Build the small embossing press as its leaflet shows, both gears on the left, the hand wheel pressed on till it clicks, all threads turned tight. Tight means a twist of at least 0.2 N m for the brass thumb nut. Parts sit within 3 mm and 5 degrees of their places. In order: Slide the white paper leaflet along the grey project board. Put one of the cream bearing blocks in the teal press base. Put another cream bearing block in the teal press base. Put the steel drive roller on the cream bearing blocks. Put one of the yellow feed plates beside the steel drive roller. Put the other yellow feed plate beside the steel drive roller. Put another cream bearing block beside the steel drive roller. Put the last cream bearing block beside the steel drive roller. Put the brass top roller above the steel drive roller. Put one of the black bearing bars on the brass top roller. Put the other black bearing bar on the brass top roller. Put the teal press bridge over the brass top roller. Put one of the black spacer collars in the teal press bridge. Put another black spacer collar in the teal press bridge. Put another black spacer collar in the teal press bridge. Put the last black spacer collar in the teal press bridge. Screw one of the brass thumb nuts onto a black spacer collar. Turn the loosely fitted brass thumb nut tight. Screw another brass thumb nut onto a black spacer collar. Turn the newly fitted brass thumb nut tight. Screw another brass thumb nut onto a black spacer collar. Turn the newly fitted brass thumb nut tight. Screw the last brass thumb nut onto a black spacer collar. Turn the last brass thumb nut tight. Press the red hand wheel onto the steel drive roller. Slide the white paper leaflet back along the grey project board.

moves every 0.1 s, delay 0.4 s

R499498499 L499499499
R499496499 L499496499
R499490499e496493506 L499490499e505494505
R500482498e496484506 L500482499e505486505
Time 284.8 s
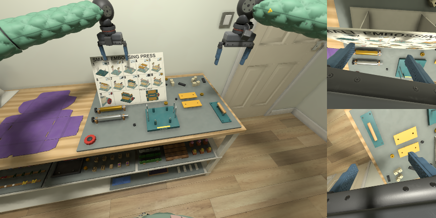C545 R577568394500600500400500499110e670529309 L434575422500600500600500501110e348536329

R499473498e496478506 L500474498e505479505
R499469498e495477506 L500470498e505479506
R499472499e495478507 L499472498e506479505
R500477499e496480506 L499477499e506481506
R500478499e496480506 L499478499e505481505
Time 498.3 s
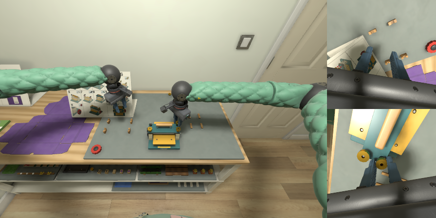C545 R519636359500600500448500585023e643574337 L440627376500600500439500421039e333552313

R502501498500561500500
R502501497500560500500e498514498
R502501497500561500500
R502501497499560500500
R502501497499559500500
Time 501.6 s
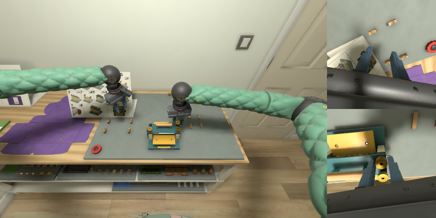C545 R519637358500600500597500525027e643586335 L440628376500600500439500421039e333552313

R501500499500441500500e499488504
R500499499500440501500
R501498499500441500500
R501498499500442500500
R501499499500441500500e498489504
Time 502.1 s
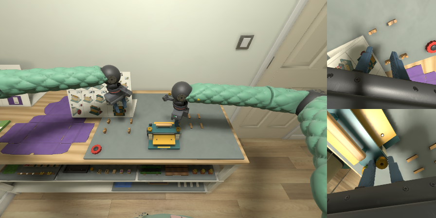C545 R519637358500600500528500596027e643580336 L440627376500600500439500421039e333552313

R501499499500440500500
R501498499500441500500
R500499499500441500500
R500499499500441500500e499491503
R501499499500441500500
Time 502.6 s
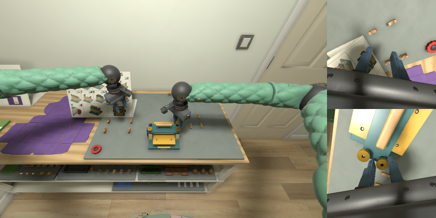C545 R519637358500600500430500571027e643573338 L440627376500600500439500421039e333552313

R501498499500441500500
R501499499500440500500e498491503
R501499499500440500500
R501499499500443500482
R501498499500475500500
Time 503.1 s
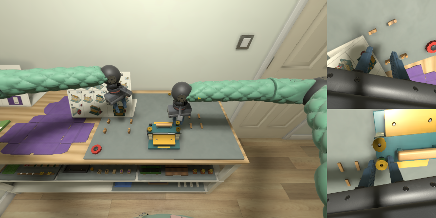C545 R519637358500600500403500476027e643568339 L440627376500600500439500421039e333552313

R501498499500519500500e499502501
R500498498500549500500
R501498498500558500500
R501498498500559500500
R501498498500560500500e499512499
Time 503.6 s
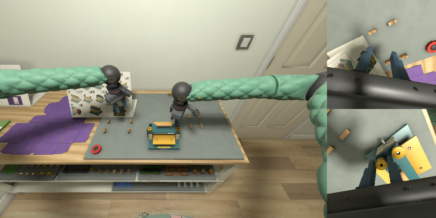C545 R519637359500600500458500409024e643564339 L440627376500600500439500421039e333552313

R501498498500560500500
R501498498500560500500
R501498498500559500500e499512499
R501498498500559500500
R501498498500560500500
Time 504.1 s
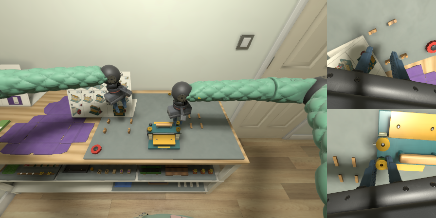C545 R519637358500600500402500481023e643568338 L440627376500600500439500421039e333552312

R501498498500560500500e500514498
R501498498500560500500
R502498498500559500500e499512498
R502498498500559500500
R502498498500559500500
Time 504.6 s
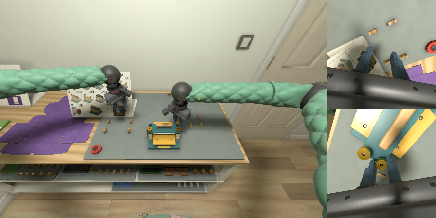C545 R519637358500600500435500576023e643574337 L440627376500600500439500421039e333552312

R502498498500561500500e497514498
R502498498500560500500
R502498497500559500500
R501498497500560500500
R501498497500560500500e497513498
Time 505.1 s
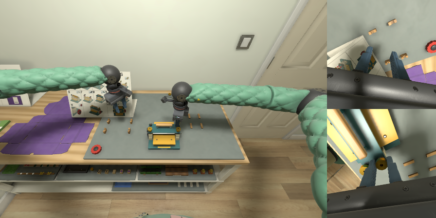C545 R519637359500600500533500594023e643580336 L440627376500600500439500421039e333552312

R501498497500560500500
R501498497500560500500
R501498497499561500500
R501498497499560500500e497516497
R501498497500559500500
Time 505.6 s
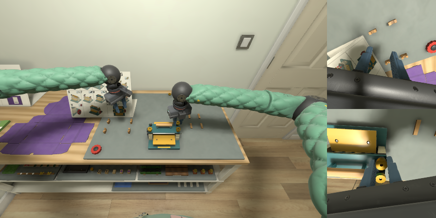C545 R519637359500600500598500518023e643586334 L440627376500600500439500421039e333552312

R501498497500559500500
R501498497500549501500
R501498497500528501500
hold
hold
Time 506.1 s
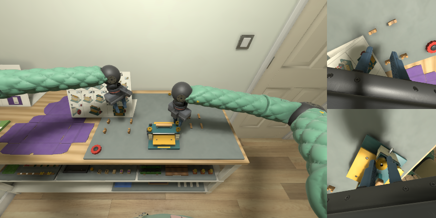C545 R519637359500600501564500423023e642594332 L440627376500600500439500421039e332552312

R501499499
hold
hold
hold
hold
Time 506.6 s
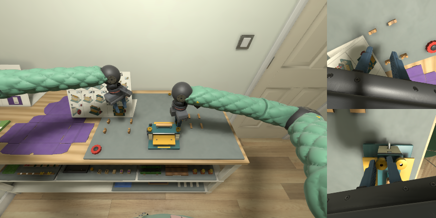C545 R519637359500600500525500403023e641598331 L440627376500600500439500421039e333552312

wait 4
R501499498500477500510
R501498498500454500504
R501498498500441500500
R501498498500440500500e501484506
R500499499500440500500
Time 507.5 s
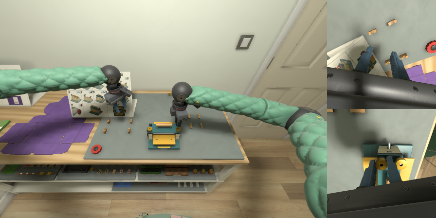C545 R519637359500600500527500404023e641598331 L440627376500600500439500421039e333552313

R501499499500440500500
R501498499500440500500
R501498499500442500500e502486504
R500498499500441501500
R500499499500441501500
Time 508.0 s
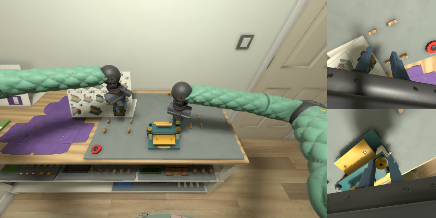C545 R519637359500600500596500473027e642591333 L440627376500600500439500421039e333552313

R501499499500441500500e501487504
R501499499500442500500
R501498499500441500500
R501499498500440500500
R501498499500440500500e499488504
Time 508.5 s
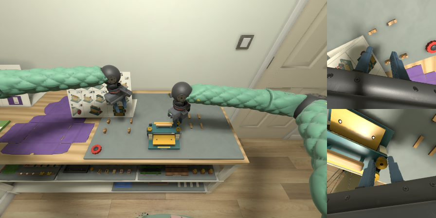C545 R519637359500600500572500570027e643584335 L440627376500600500439500421039e333552313

R501498499500440500500
R501499499500441500500
R500499499500440500500
R501499499500440500500e497489504
R501498499500440500500
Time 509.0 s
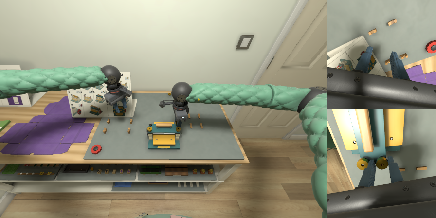C545 R519637359500600500476500597027e643577337 L440628376500600500439500421039e333552313

R501498499500441500500
R500499499499441500500
R501499499500442500500e498491503
R501499499500440500500
R501498499500441500500
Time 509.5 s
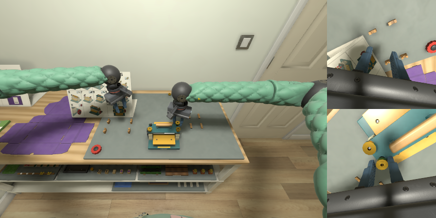C545 R519637359500600500403500526027e643571338 L440628376500600500439500421039e333552313

R501498499500440500500e498490503
R501499499500443500482
R501499499500474500500
R501499498500518500500
R501499498500549500500
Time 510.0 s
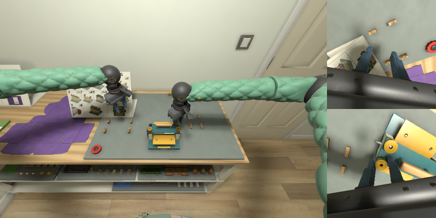C545 R519637359500600500429500430027e643566339 L440627376500600500439500421039e333552313

R501499498500558500500e498510500
R501499498500561500500
R501499498500561500500
R501499498500561500500
R501499498500560500500e499512499
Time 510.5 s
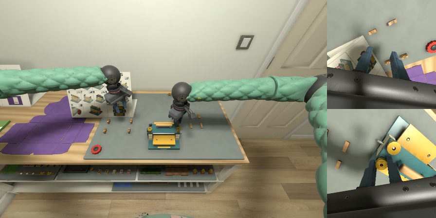C545 R519637358500600500425500434024e643566339 L440628376500600500439500421039e333552313

R501499498500559500500
R501499498500559500500
R501499498500561500500
R501499498500560500500e500513498
R501499498500559500500
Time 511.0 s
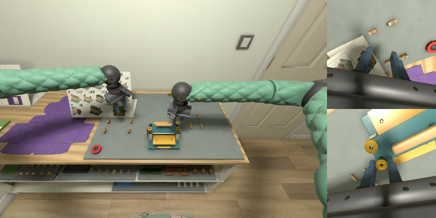C545 R519637358500600500406500533024e643571338 L440627376500600500439500421039e333552313

R501498498500559500500
R502498498500559500500e499512498
R502498498500559500500
R502498498500559500500
R502498498500559500500
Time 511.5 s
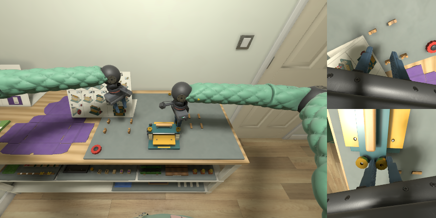C545 R519637359500600500482500598024e643577337 L440627376500600500439500421039e333552312

R501499497500559500500
R501498497500559500500e497513498
R501498497500559500500
R501498497500560500500
R501498497500560500500
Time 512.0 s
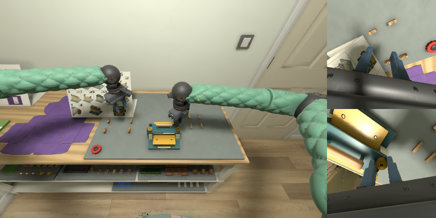C545 R519637359500600500576500565024e643583335 L440627376500600500439500421039e333552312

R501498497500560500500e497516497
R501499497500560500500
R501499497500559500500
R501498497500560501500e496516496
R501498497500548501500
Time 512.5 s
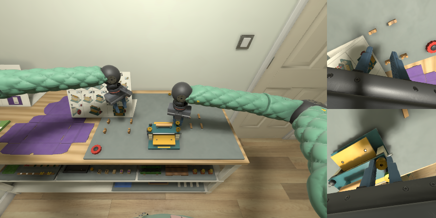C545 R519637359500600501594500465024e643590333 L440628376500600500439500421039e333552312

R501498498500526501500
hold
hold
R501499499500500500500
hold
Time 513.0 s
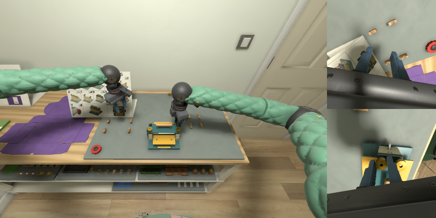C545 R519637359500600501528500404024e641597331 L440627376500600500439500421039e333552312

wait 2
R501499498500477500510
R501498498500454500504
R501498497500442500500
R501498498500441500500e501483506
R501499499500440500500
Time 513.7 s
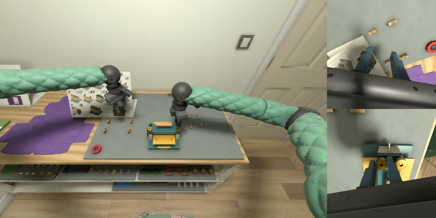C545 R519637359500600501527500404024e641598331 L440627376500600500439500421039e333552313

R501499500500441500500
R500499499500441500500
R501498499500441500500
R501498499500440500500e499486505
R501499499500440500500
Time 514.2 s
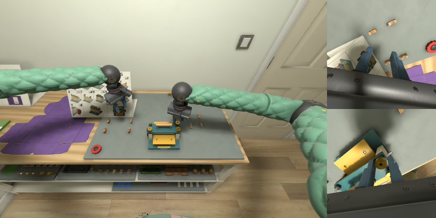C545 R519637359500600500596500473028e642590333 L440627376500600500439500421039e333552313

R501499499500440500500
R501499498500442500500
R501498499500441500500e499488504
R500498499500440500500
R500498499500442500500
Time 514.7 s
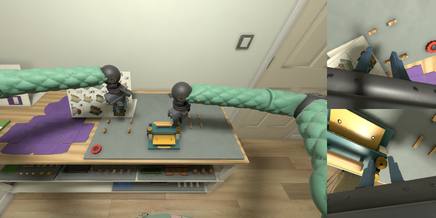C545 R519637359500600500571500570028e643584335 L440627376500600500439500421039e333552313

R501499499500441500500e498488504
R501499499499441500500
R501498499500441500500
R501499499500440500500
R501498499500440500500e500489503
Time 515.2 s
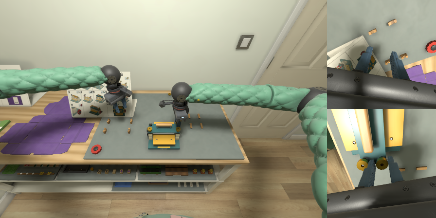C545 R519637358500600501476500597028e643578337 L440627376500600500439500421039e333552313

R501499499499440500500
R500499499500441500500
R501499499500440500500
R501498499500441500500e499490503
R501498499500442500500
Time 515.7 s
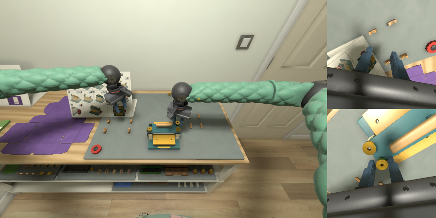C545 R519637359500600500404500528028e643572338 L440627376500600500439500421039e333552313

R501498499500440500500
R501499498500443500482e497491503
R501499499500475500500
R501499499500519500500
R501499499500549500500
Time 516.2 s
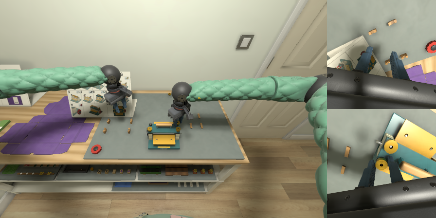C545 R519637359500600500429500430028e643566339 L440627376500600500439500421039e333552313

R501499499500558500500
R501499499500559500500e500512499
R500499498500559500500
R501499499500558500500
R501499499500559500500e499511499
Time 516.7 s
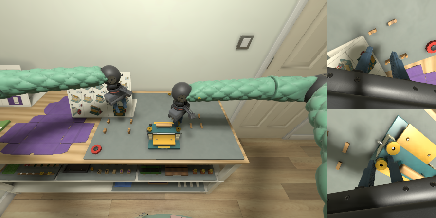C545 R519637359500600500424500435026e643566339 L440628376500600500439500421039e333552313

R501499499500559500500
R501499499500559500500
R501499499501560500500
R502499499501560500500e499512498
R502499498500559500500
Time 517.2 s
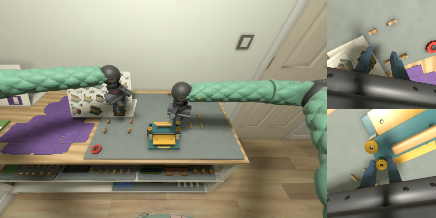C545 R519637358500600500406500534023e643571338 L440627376500600500439500421039e333552313

R502499498500558500500
R502499498500560500500
R502499498500560500500e498513498
R502499498500560500500
R502499497500558500500
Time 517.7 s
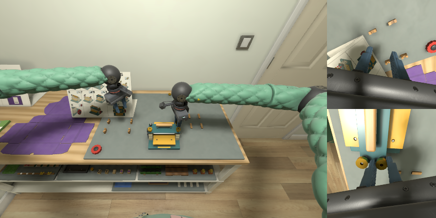C545 R519637359500600500482500598023e644577337 L440628376500600500439500421039e333552313

R502499497500560500500
R502499497500559500500e497513498
R502499497499558500500
R501499497499559500500
R501499497499560500500
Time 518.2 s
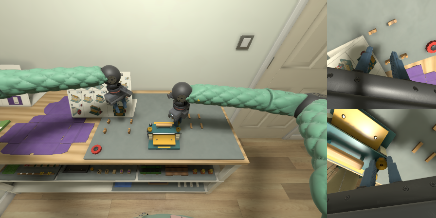C545 R519637359500600500577500564023e643583335 L440628376500600500439500421039e333552313

R501499497500560500500e496515498
R501499497500560500500
R501499497499559500500
R501499497499560501500
R501499497500549501500e496514496
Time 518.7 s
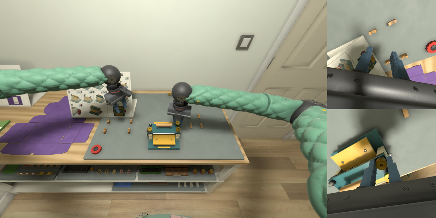C545 R519637359500600501594500466023e643590333 L440628376500600500439500421039e333552312

R500499497500528500500
hold
hold
hold
R501499499500500500500
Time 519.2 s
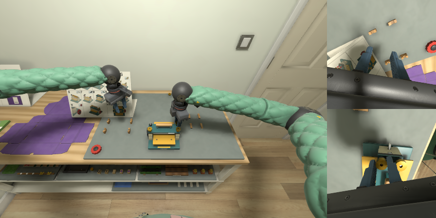C545 R519637359500600500528500404023e641598331 L440627376500600500439500421039e333552312

hold
hold
hold
R501499499500500500500
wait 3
R501499498500479500510
R500499498500460500505
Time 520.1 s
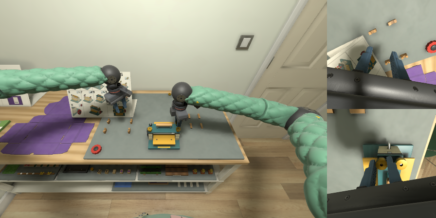C545 R519637359500600500524500403023e641598331 L440628376500600500439500421039e333552313

R500499497500448500500
R500499497500444500500
R501499499500442500500e502484505
R501499500500441500500
R501498500500440500500
R501498499500440500500
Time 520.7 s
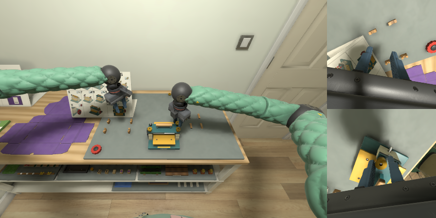C545 R519638358500600500572500430028e642595332 L440628376500600500439500421039e333552313

R501499498500440500500
R501499498500441500500e499486505
R501499499500441500500
R501497500500441500500
R501498499500441500500
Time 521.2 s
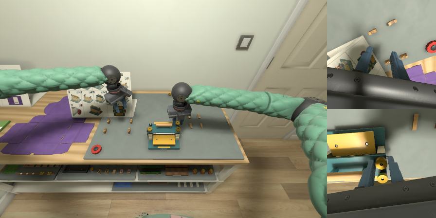C545 R519638359500600500596500526028e643588334 L440628376500600500439500421039e333552313

R501498499500441500500e499487504
R501499498499441500500
R500498499500440500500
R500500499500441500500
R501499499500441500500e498489504
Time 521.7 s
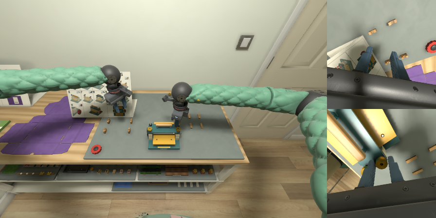C545 R519637359500600501525499597028e643581336 L440627376500600500439500421039e333552313

R501499499500441500500
R501498499500440500500
R501498499500440500500
R501499499499442500500e497489504
R501499499499442500500
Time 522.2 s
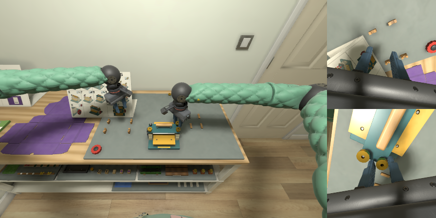C545 R519638358500600500429500570028e643574337 L440628376500600500439500421039e333552313

R501498499500441500500
R501499499500441500500
R501499499500441500500e496490504
R500499499500440500500
R501498499500459500482
